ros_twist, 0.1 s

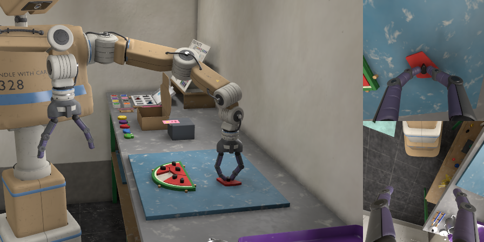R 346 23 250, 0 0 -100, 0 100 0, 126, tips 0 -74 146, 0 74 147. L 365 601 41, 0 0 -100, 45 89 0, 10, tips 0 14 145, 0 -12 146. Base. Camera 1527 -349 693, -81 52 -29, 54 84 1

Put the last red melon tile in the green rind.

right_twist: {linear: {x: 0.000, y: 0.000, z: 0.000}, angular: {x: 0.00, y: 0.00, z: 0.00}}
right_gripper: {position: 0.126}
right_thumb: {thumb_x: 0.000, thumb_y: 0.000, thumb_z: 0.000}
right_index: {index_x: 0.000, index_y: 0.000, index_z: 0.000}
left_twist: {linear: {x: 0.000, y: 0.000, z: 0.000}, angular: {x: 0.00, y: 0.00, z: 0.00}}
left_gripper: {position: 0.000}
left_thumb: {thumb_x: 0.000, thumb_y: 0.000, thumb_z: 0.000}
left_index: {index_x: 0.000, index_y: 0.000, index_z: 0.000}
cmd_vel: {linear: {x: 0.000, y: 0.000}, angular: {z: 0.00}}
